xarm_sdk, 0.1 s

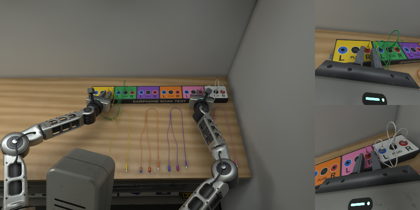R 732 -398 62, 91 -11 -40, -13 -99 0, 21. L 705 83 59, 90 -18 -40, -20 -98 0, 20. Base. Camera 15 -197 977, 57 2 -82, 4 -100 1
right.set_servo_cartesian([731.9, -398.3, 61.7, -179.9, -66.4, -7.3])
right.set_gripper_position(160)
left.set_servo_cartesian([705.5, 82.8, 59.4, -179.8, -66.6, -11.6])
left.set_gripper_position(152)
base.move(0.0, 0.0, 0.0)

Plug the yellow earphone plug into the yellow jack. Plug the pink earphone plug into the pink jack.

right.set_servo_cartesian([694.4, -395.1, 75.9, -179.8, -59.9, -7.4])
left.set_servo_cartesian([668.8, 89.9, 73.7, -179.6, -59.6, -11.8])
